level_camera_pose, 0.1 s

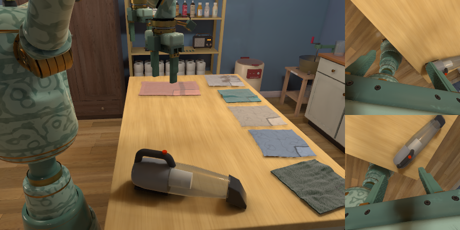R -23 220 694, 0 100 0, 67 0 -74, 68. L -127 184 1039, 0 100 0, 67 0 -74, 110. Camera 609, 0 45 89, 100 -1 0
R494555424500600500567500426068 L468546510500600500567500426110

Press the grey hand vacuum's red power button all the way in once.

R494563419500600500567500426028
